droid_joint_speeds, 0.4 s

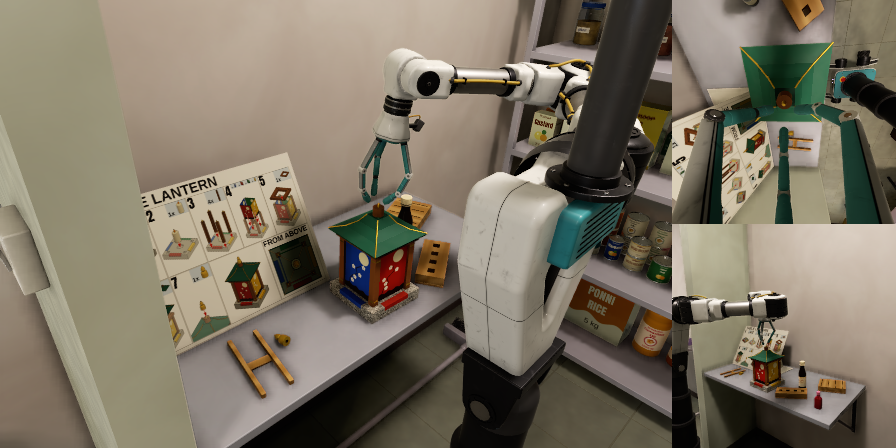R joints 94 65 -85 130 95 -86 -79, 478 -221 299, 9 14 -99, -81 58 1, 35, tips 0 -24 199, 21 12 199, -21 12 199. Torso joints 521. Base. Camera -193 528 808, 63 -59 -50, -68 -74 1

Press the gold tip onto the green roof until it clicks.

[-0.02, -0.59, -0.23, -0.18, -0.14, 0.03, 0.98, 0.79, 0.000, 0.000, 0.000, 0.000, 0.000, 0.000, 0.000, 0.000, 0.000, -0.012, 0.000, 0.000, 0.000]
